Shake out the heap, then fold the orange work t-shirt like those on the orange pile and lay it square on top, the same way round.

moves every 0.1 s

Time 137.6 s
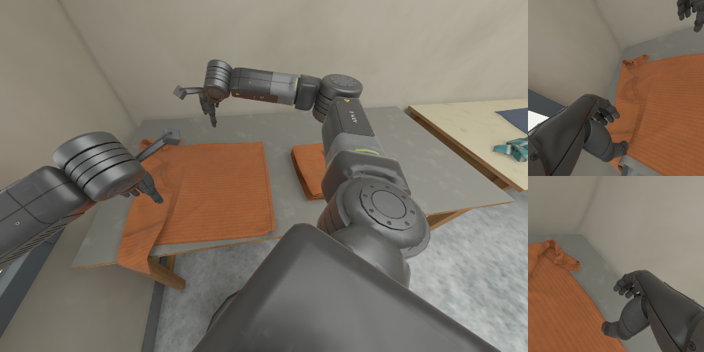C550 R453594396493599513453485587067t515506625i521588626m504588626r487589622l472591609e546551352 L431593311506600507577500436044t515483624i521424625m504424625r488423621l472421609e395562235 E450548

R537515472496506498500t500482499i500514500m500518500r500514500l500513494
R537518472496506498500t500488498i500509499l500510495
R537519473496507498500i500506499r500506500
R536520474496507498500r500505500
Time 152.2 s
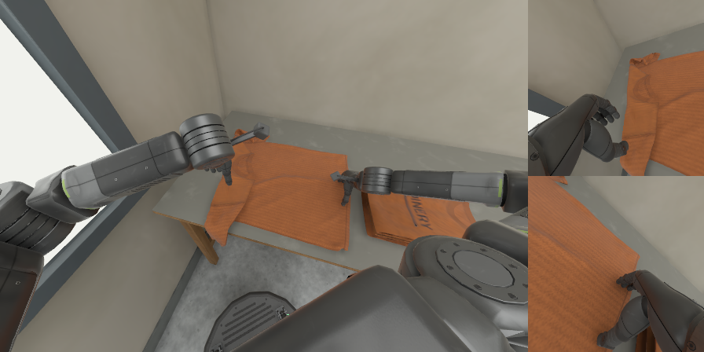C549 R579640351500600501520499598096t516492623i521606624m504607625r487607622l472604602e624551280 L473593331508600504542500409044t515483624i521424625m504424625r488423621l472421609e407563278 E475546

R507502498
hold
R501501499m498498501
hold
hold
hold
Rm499498501
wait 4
Rm500498500
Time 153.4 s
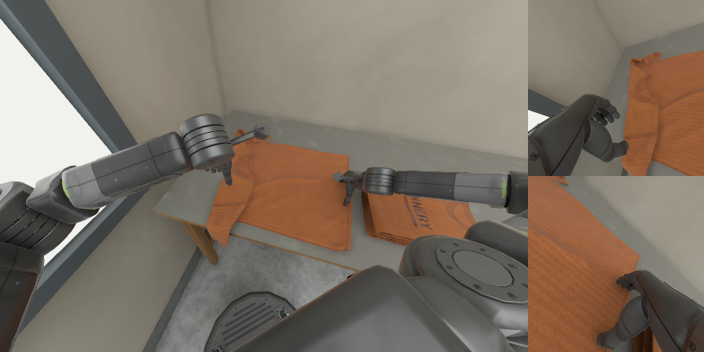C549 R581640351500600501520499598096t516491623i521606624m504606625r487607622l472604602e624550279 L473593331508600504542500409044t515483624i521424625m504424625r488423621l472421609e407563278 E475546

hold
hold
hold
Rm499498501
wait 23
Rm500498501
hold
hold
hold
hold
Rm499498501
hold
hold
R500500499t500503502i500498501 L499500499
R500494499t499513503i500490501m500494500r500494500l500496502 L500506496500497500500t500501500i500499500m500499500r500499500l500499500e501495500
R499486499t499518502i500485501m500488500r500488500l500491504e503499493 L500514492499493501500e501490501
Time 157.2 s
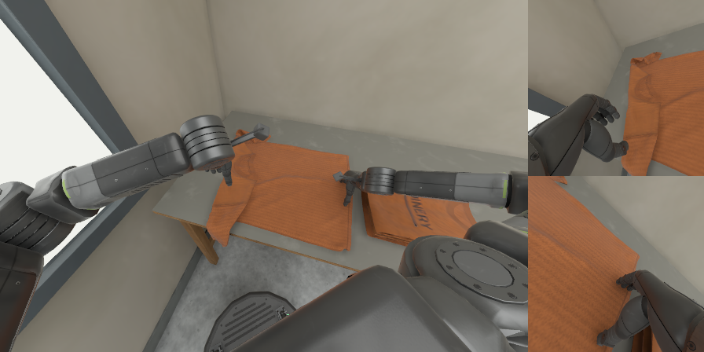C549 R581640350500600501520499598094t516494624i521603625m504605626r487605622l472603603e624550279 L473594330508600504544500410045t515483624i521424625m504424625r488423621l472421609e407562278 E475546

R498475500t499513500l500492504 L500523486499488502500e506488504
R497468499499499500500t500507499i500490500m500489500r500489500 L500530482499485502500e510490506
R494463501499496500500t500500499i500495500m500489500r500489500l500494503 L501533480499484502500e512491507
R490463503500493500500t500503500i500495500m500489500r500489500l500490503 L500533480499485501500e513491507
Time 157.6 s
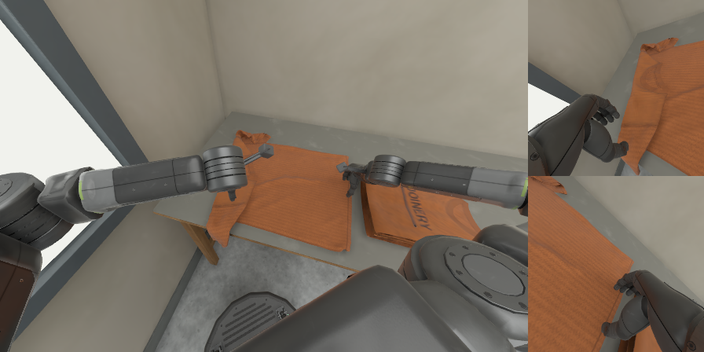C549 R579629351500600500518500598066t515508624i521588626m504590626r487590622l472595607e626550274 L473606324504600504560500420046t515484624i521423625m504423625r488422621l472420609e409559280 E475546

R483466506500491500500t500503500i500496500m500495500r500496500 L500531480499487501500e511492506
R477468508500490500500t500501500i500499500m500500499r500496500l500494501 L500527482499489501500e511498505
R471471511500490500500t501511499i500494500m500498499 L500525485499490501500e511507504
R469476512500489500500t500501500i500498500r500498500 L499524488499490500500e510515503
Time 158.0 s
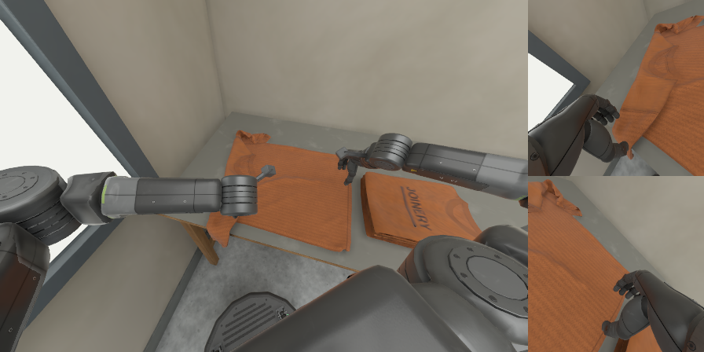C549 R571616354500600500505500600058t515511624i521584625m504585625r487584622l472585610e625550276 L473618317502600503572500431046t515484624i521423625m504423625r488422621l472420609e414558282 E475546

R466481513500487500500t500507500i500496500m500497500 L499523492499491500500
R465485514500486500500t500496500i500501500 L499521496499493501500
R463488514500485500500t500497500 L500518498499495501500
R462491514500484500500i500501500 L500516500499497501500
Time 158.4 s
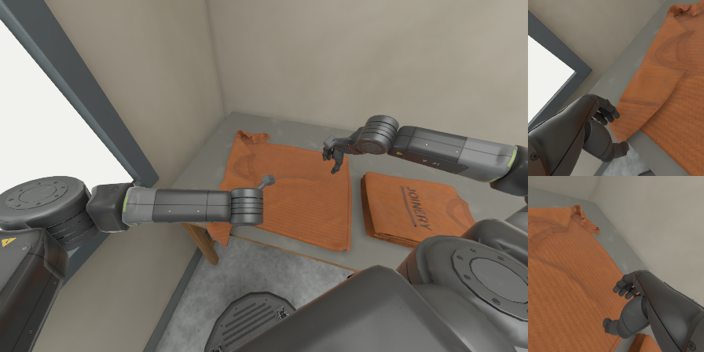C549 R557609360500600500486500599054t515513624i521582625m504582625r487583622l472585610e622552286 L473627315501600502579500439046t515484624i521423625m504423625r488422621l472420609e417564282 E475546

R462492514500484500500 L499514500499498501500
R463494513500485500500 L499511500499498501500e505513499
R469496510501488500500 L500507499499498500500e503514498
R477498507501492500500 L500504499e503512498
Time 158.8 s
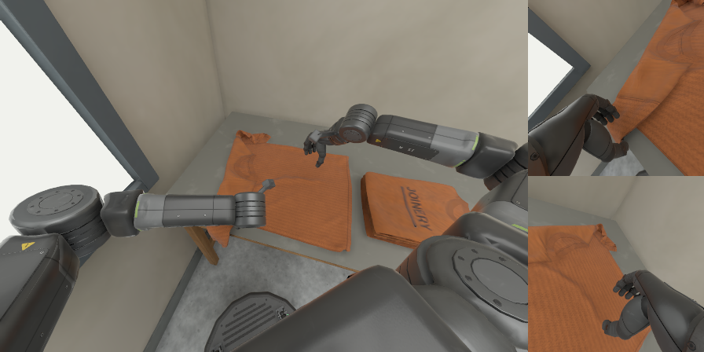C549 R543608365501600500465501594055t515512624i521582625m504582625r487583622l472585610e616554297 L473632315500600500581500441046t515484624i521423625m504423625r488422621l472420609e418569281 E475546

R488499503500496500500 Le502507499
hold
L500499499500500500500
R500498499
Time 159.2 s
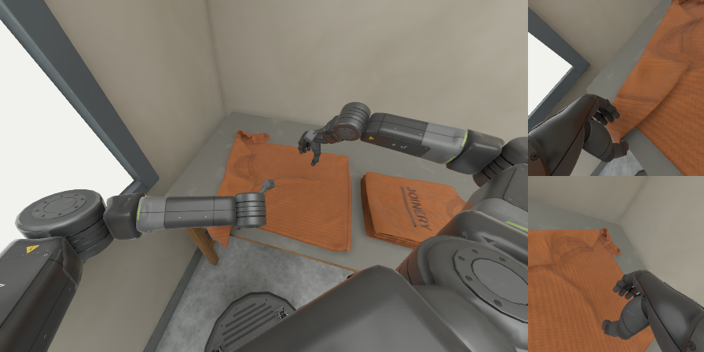C549 R540608366501600500462501592055t515512624i521582625m504582625r487583622l472585610e614555299 L473633315500600500581500442046t515484624i521423625m504423625r488422621l472420609e418571281 E475546

hold
L500499502
L502498508e505509500
L505496516e510510501
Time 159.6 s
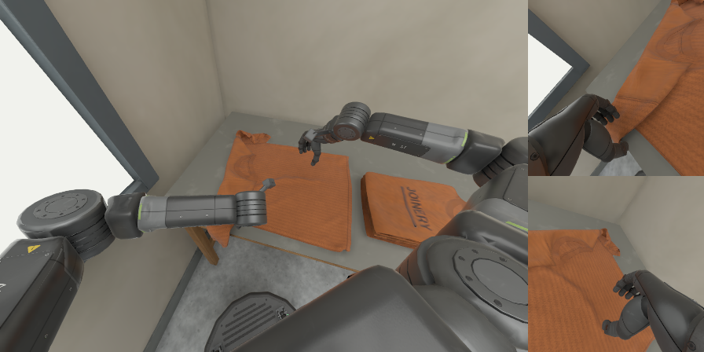C549 R540607366501600500462501593055t515512624i521582625m504582625r487583622l472585610e614555299 L474632316500600500581500442046t515484624i521423625m504423625r488422621l472420609e419572281 E475546

L507496523500500501500
L508496529501500501500
L509498531e520504505
L509498531e521508503
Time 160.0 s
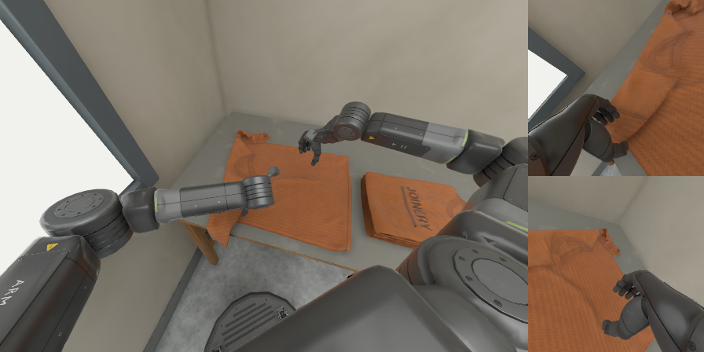C549 R540607366501600500462501593055t515512624i521582625m504582625r487583622l472585610e614555299 L477631327499600500581501442046t515484624i521423625m504423625r488422621l472420609e425573283 E475546

L508499530501499501500
L508500529
L509502529502499500500
L509503530502498500500
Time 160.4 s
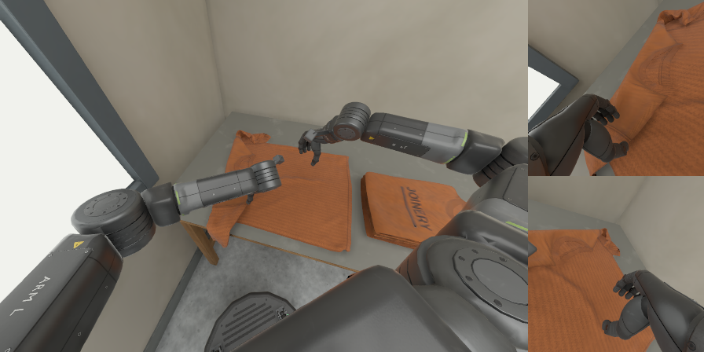C549 R540608366501600500462501593055t515512624i521582625m504582625r487583622l472585610e614555299 L481632340498600501582502443046t515484624i521423625m504423625r488422621l472420609e435574284 E475546

L508505530
L507506526e531505501
L505505519501499500500e525507499
L503504511
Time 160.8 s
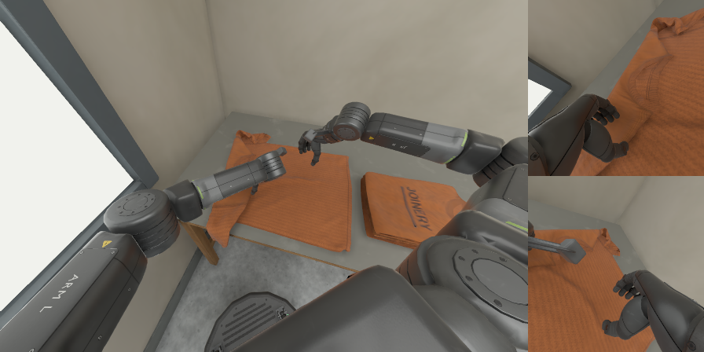C549 R540608366501600500462501593055t515512624i521582625m504582625r487583622l472585610e614555299 L484634351498600501583502444046t515484624i521423625m504423625r488422621l472420609e446576284 E475546

L501501505
hold
L499499498500500500500
L499499498
hold
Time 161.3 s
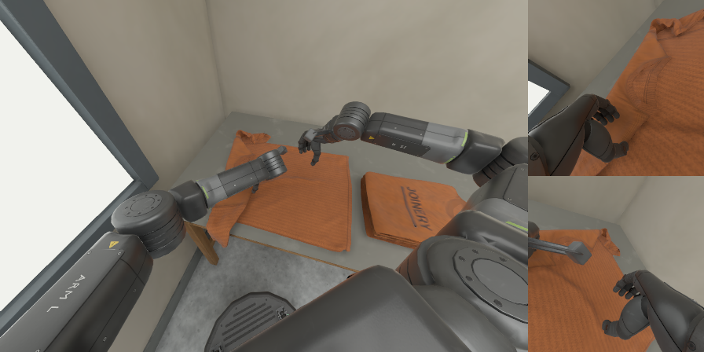C549 R540607366501600500462501593055t515512624i521582625m504582625r487583622l472585610e614555299 L484635352498600501583503445046t515484624i521423625m504423625r488422621l472420609e448576284 E475546

L500503499
L500507499
L500510499
L499509499
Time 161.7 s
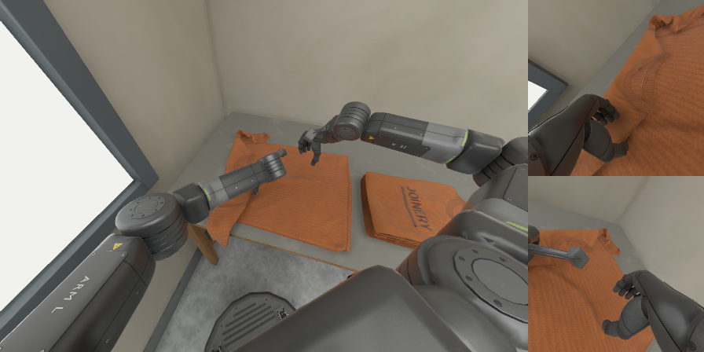C549 R540607366501600500462501593055t515512624i521582625m504582625r487583622l472585610e614555299 L484638352498600501583502445046t515484624i521423625m504423625r488422621l472420609e449577284 E475546

L499506499
hold
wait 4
L499500499
hold
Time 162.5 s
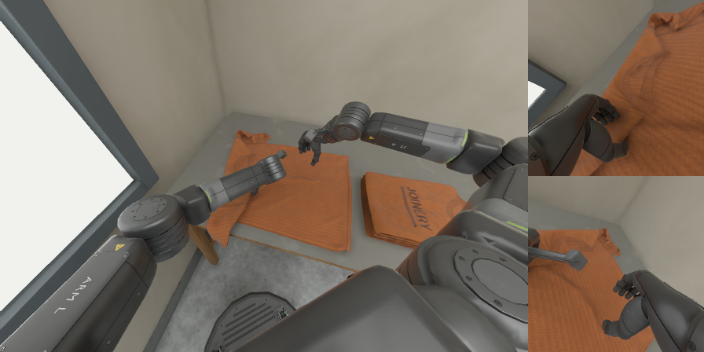C549 R540607366501600500462501593055t515512624i521582625m504582625r487583622l472585610e614555299 L484640352498600501583503445046t515484624i521423625m504423625r488422621l472420609e449578283 E475546

hold
hold
L500500498
hold
hold
L499500499
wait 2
Li501500500m500499500
hold
L499501499
hold
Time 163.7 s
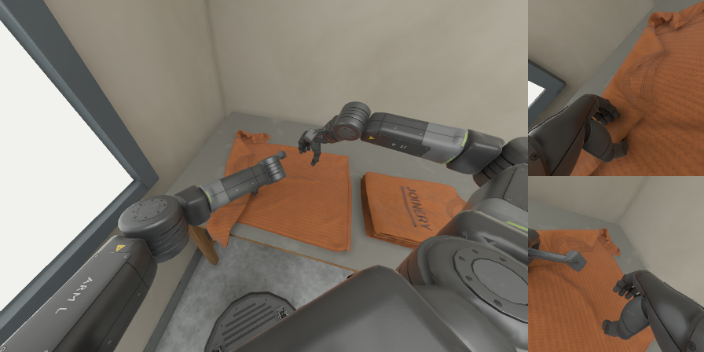C549 R540607366501600500462501593055t515512624i521582625m504582625r487583622l472585610e614555299 L484640353498600502583503445046t515484624i521423625m504423625r488422621l472420609e449579284 E475546

hold
L499500500t500497500i500503500m500502501r500503500l500503500
L498500500t500495500i500505500m500504500r500505500l500506500
L497500501m500504500
L496500501t500495500i500505500m500505500r500505500l500505500
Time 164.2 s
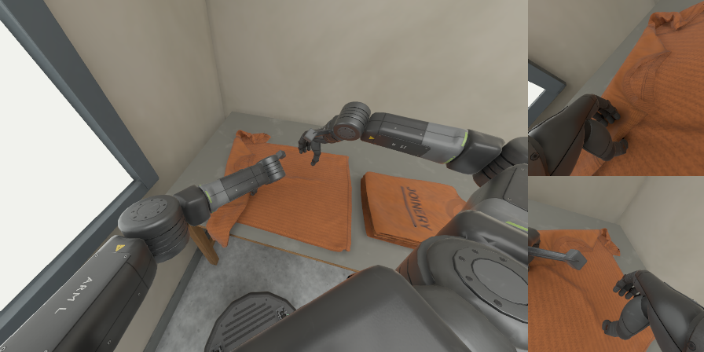C549 R540607366501600500462501593055t515512624i521582625m504582625r487583622l472585610e614555299 L483640353497600502583503445039t515480624i521427625m504427625r488427621l472425609e449578283 E475546

Lt500496500i500505500m500504500r500505500l500505500
L497500501t500496500i500505500m500504500r500505500l500505500
L497500501t500495500i500505500m500504500r500505500l500505500
L496500501t500495500i500505500m500504500r500505500l500505500
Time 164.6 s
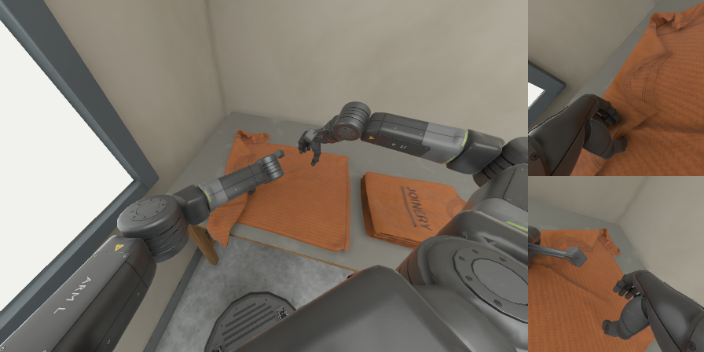C549 R540607366501600500462501593055t515512624i521582625m504582625r487583622l472585610e614555299 L483640354498600502583503445030t515477625i521432625m504432625r488433621l472431609e449578284 E475546

L496500501t500495500i500505500m500504501r500505500l500505500
L496500501t500495500i500505500m500504501r500505500l500505500
L496500500t500494500i500505500m500504501r500505500l500505500
L496500500t500494500i500506500m500505500r500505500l500505500
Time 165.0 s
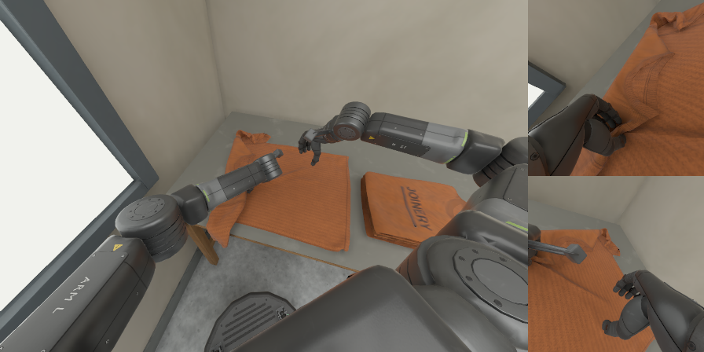C549 R540607366501600500462501593055t515512624i521582625m504582625r487583622l472585610e614555299 L481640354498600502583503445019t515471625i521437626m504437626r488439622l472438609e448578284 E475546

L497500501t500494500i500506500m500505500r500505500l500505500
L497501501t500494500i500506500m500505500r500505500l500505500
L497501500t500494500i500506500m500505500r500505500l500505500
L497501500t500493500i500507500m500505500r500505500l501505500
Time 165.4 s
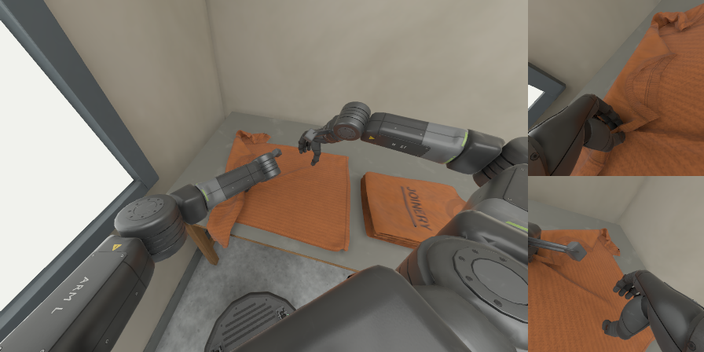C549 R540607366501600500462501593055t515512624i521582625m504582625r487583622l472585610e614555299 L480640355498600502583503445007t515466625i521444626m504443625r488445622l472444609e448578284 E475546

L498501500t500493499i500507499m500505500r500505500l501505500
Lt500492499i500508499m500505500r500505500l500505500
Lt500491499i500507498m500506500r500505500l500505500
Lt500495499i500505499m500506500r500504500
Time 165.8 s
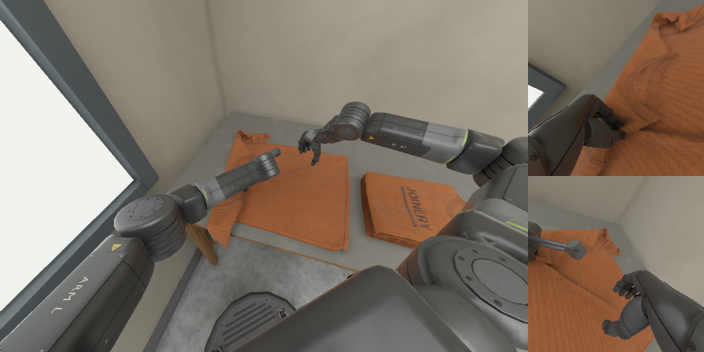C549 R540607366501600500462501593055t515512624i521582625m504582625r487583622l472585610e614555299 L480640356498600502583503445002t515464626i522448626m504447626r488451622l472450609e448578284 E475546

Lt500493498i499503499m500502499
Lt501480493i498510496m500505497
Lt502469488i498516494m500508496
Lt504463483i498519491m501510495
hold
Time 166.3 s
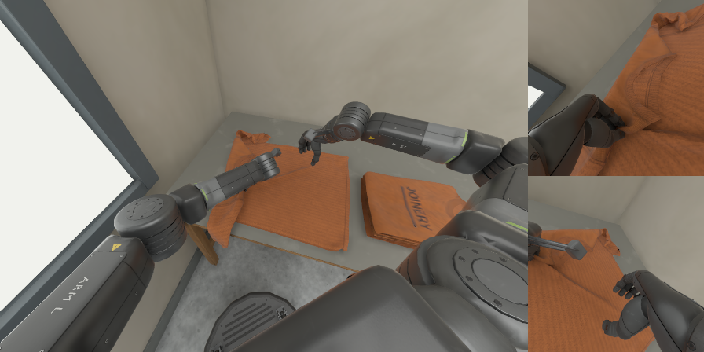C549 R540607366501600500462501593055t515512624i521582625m504582625r487583622l472585610e614555299 L480640356498600502583503445000t515461625i525449626m503447626r488452622l472451609e448578284 E475546

Li494518492
hold
Lt505467484i497520491
hold
Li497520491
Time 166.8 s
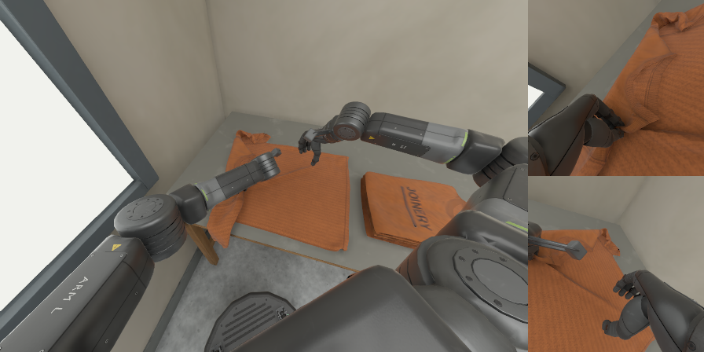C549 R540607366501600500462501593055t515512624i521582625m504582625r487583622l472585610e614555299 L480640355498600502583503445000t515460625i524448626m505448626r488452622l472451609e448578284 E475546

Lm500510495
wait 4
L497497499
L495493499
L493488500
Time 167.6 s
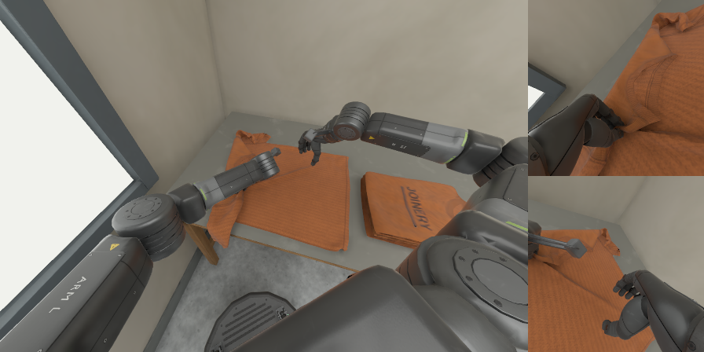C549 R540607366501600500462501593055t515512624i521582625m504582625r487583622l472585610e614555299 L479639355498600501583503445000t514460625i522448626m504448626r488452622l472451609e447578284 E475546

L492484500500500499500
L491481501
L491481501
L491481500499500499500
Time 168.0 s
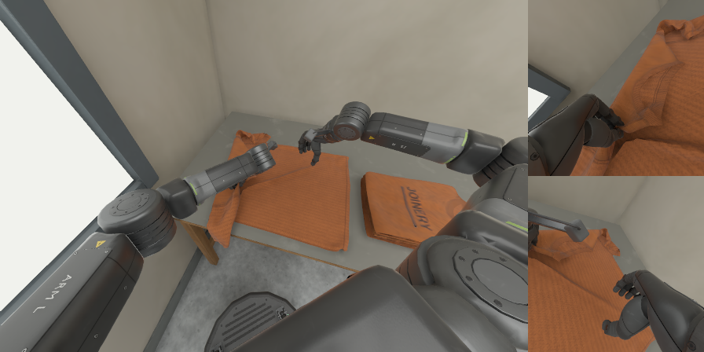C549 R540607366501600500462501593055t515512624i521582625m504582625r487583622l472585610e614555299 L476632356499600501583502445000t514460625i522448626m504448626r488452622l472451609e443575285 E475546

L491481500
L491481500e493488503
L491482501e493487503
L493485500
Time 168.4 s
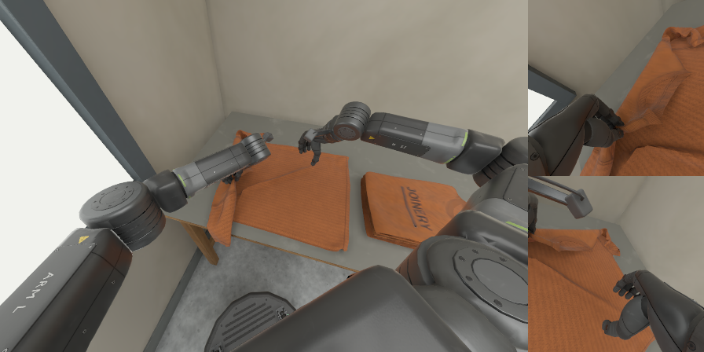C549 R540607366501600500462501593055t515512624i521582625m504582625r487583622l472585610e614555299 L473625357499600500583501445000t514460625i522448626m504448626r488452622l472451609e438570285 E475546

L495489499
L497493499
hold
L499498499500500499500
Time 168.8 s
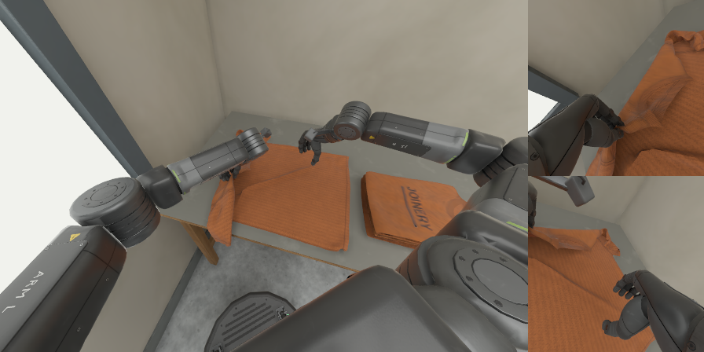C549 R540607366501600500462501593055t515512624i521582625m504582625r487583622l472585610e614555299 L472622357499600500583501445000t514460625i522448626m504448626r488452622l472451609e437569286 E475546

hold
hold
hold
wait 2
L496495499
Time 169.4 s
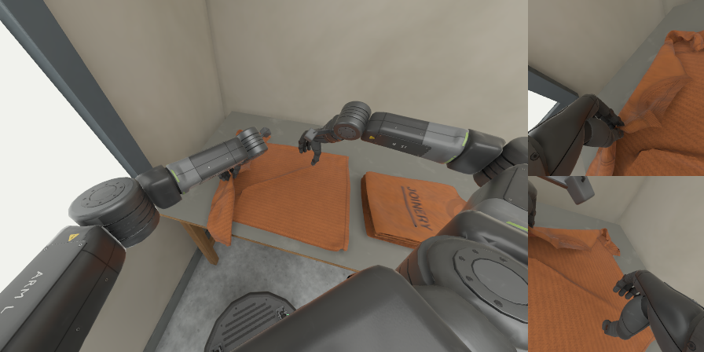C549 R540607366501600500462501593055t515512624i521582625m504582625r487583622l472585610e614555299 L471622357500600500583500444000t514460625i522448626m504448626r488452622l472451609e437569286 E475546

L492490499
L486484500
L482481500
L478480500
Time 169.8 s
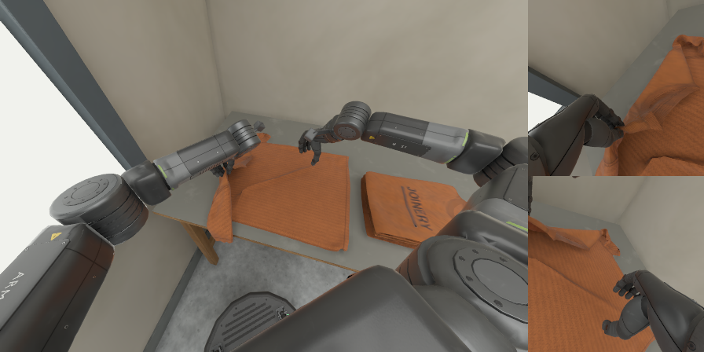C549 R540607366501600500462501593055t515512624i521582625m504582625r487583622l472585610e614555299 L466616357500600500583500444000t514460625i522448626m504448626r488452622l472451609e432566285 E475546

L477482500
L476486500
L474490500e482488497
L472495501499499500500e484487497
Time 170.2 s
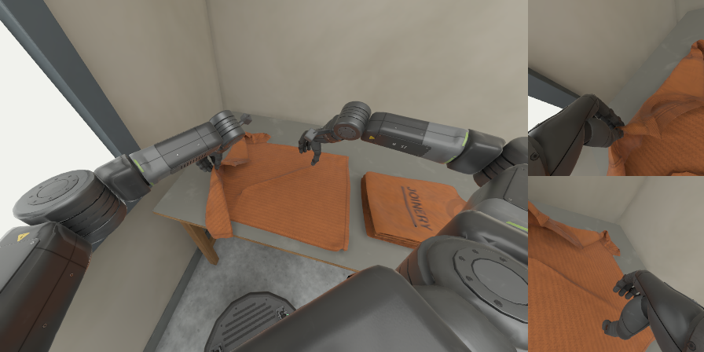C549 R540607366501600500462501593055t515512624i521582625m504582625r487583622l472585610e614555299 L456611358500600500583500445000t514460625i522448626m504448626r488452622l472451609e424563284 E475546

L471499501499499499500e484491496
L472503500499498498500e484498495
L472504500499498498500
L472506500
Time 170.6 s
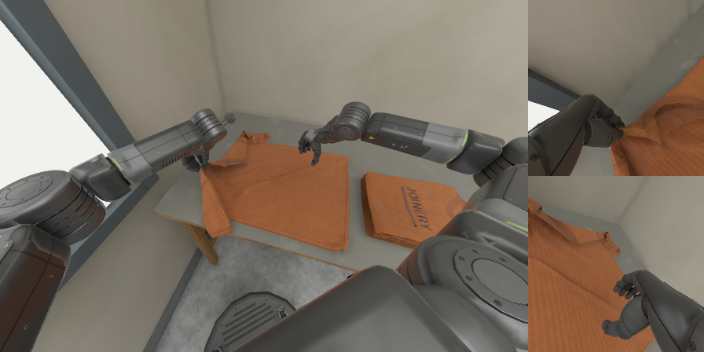C549 R540607366501600499462501593055t515512624i521582625m504582625r487583622l472585610e614555299 L445613359502600498584497447000t514460625i522448626m504448626r488452622l472451609e418561282 E475546

L472507500499499498500
L473510500499499498500
L474511501499498498500
L477514501499498498500
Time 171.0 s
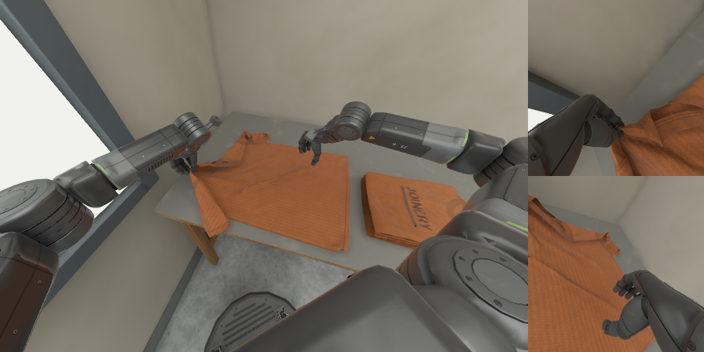C549 R540607366501600500462501593055t515512624i521582625m504582625r487583622l472585610e614555299 L434618360505600497585494448000t514460625i522448626m504448626r488452622l472451609e412564280 E475546

L478517500499498498500
L481520500499498498500
L483520500499498498500
L487517500
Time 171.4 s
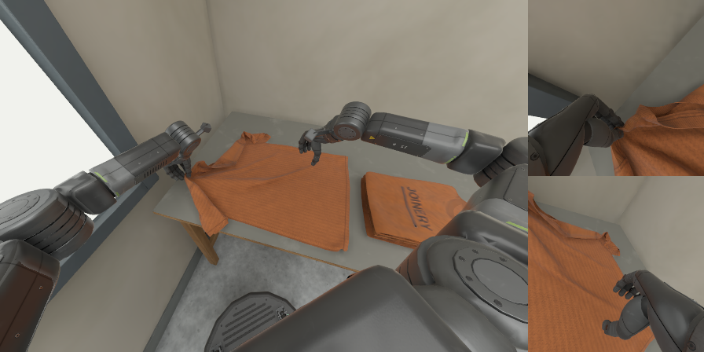C549 R540607366501600500462501593055t515512624i521582625m504582625r487583622l472585610e614555299 L427626360508600495586490451000t514460625i522448626m504448626r488452622l472451609e410568278 E475546

L490512499500499499500
L495507499
hold
hold
hold
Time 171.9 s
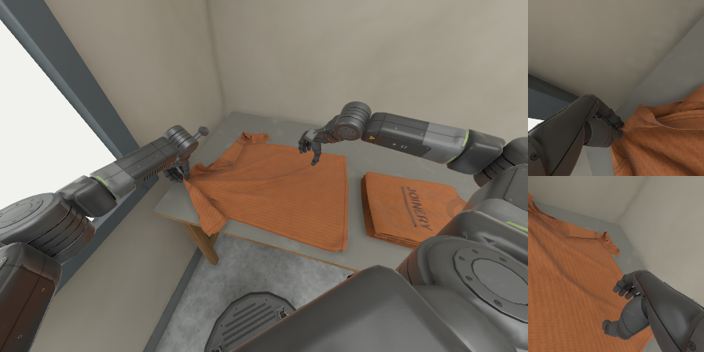C549 R540607366501600500462501593055t515512624i521582625m504582625r487583622l472585610e614555299 L425629360509599495587490451000t514460625i522448626m504448626r488452622l472451609e410570278 E475546

hold
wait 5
L501499499500501500500 B501500502
L505499498 B503499505
L510499497500502500500 B506498509
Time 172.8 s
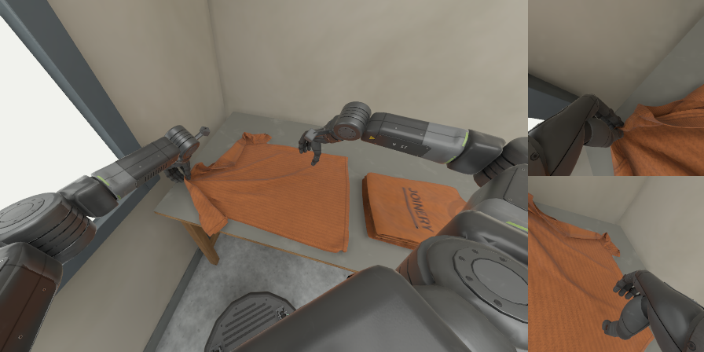C549 R540607366501600500462500593055t515512624i521582625m504582625r487583622l472585610e615555299 L427629360509600495586490450000t514460625i522448626m504448626r488452622l472451609e410570278 E475546

L514499497500503500500 B508498512
L517499497500503499500 B511498515
L519500496500504499500 B512497518
L522499495500504500500 B514497520
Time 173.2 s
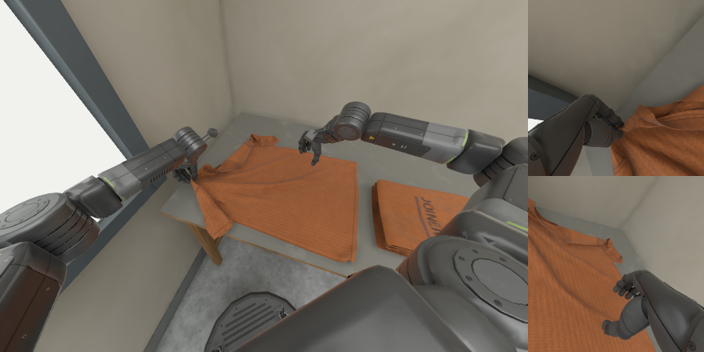C549 R540607366501600500462501593055t515512624i521582625m504582625r487583622l472585610e615555297 L434629359509599495583490446000t514460625i522448626m504448626r488452622l472451609e412570278 E475546

L524499494500504500500 B514497522
L525499493500505500500 B515497522
L522499493499505500500 B514497522
L522499493500504500500 B514497520
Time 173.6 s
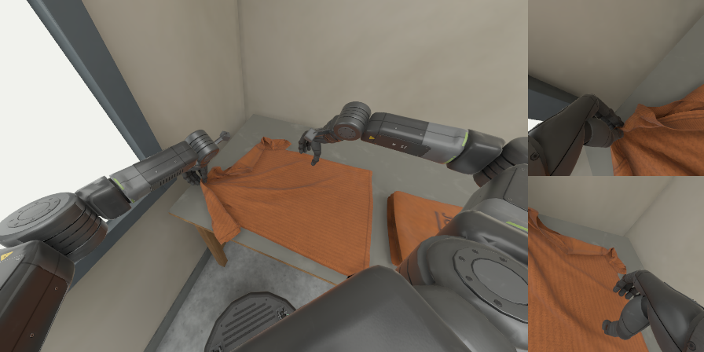C549 R540607366501600499462501593055t515512624i521582625m504582625r487583622l472585610e615555297 L444629356508599493580490441000t514460625i522448626m504448626r488452622l472451609e414571279 E475546

L520498493500504500500 B512497519
L517499493500504500500 B511497516
L513498494 B508498513
L510498495500502499500 B506499509
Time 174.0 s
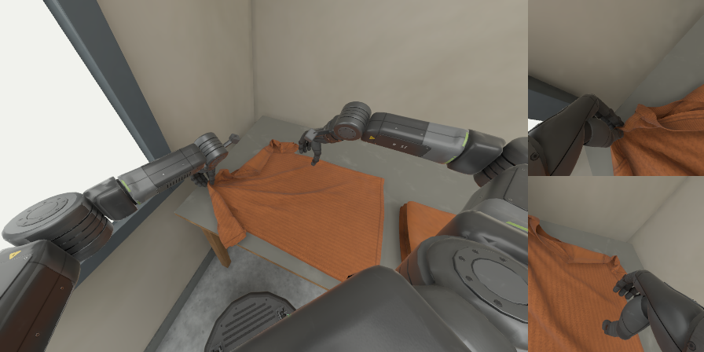C549 R540607366501600499462501593055t515512624i521582625m504582625r487583622l472585610e615555298 L451629354508599493577490437000t514460625i522448626m504448626r488452622l472451609e416572279 E475546

L505498497 B504499505
hold
L500499499
hold
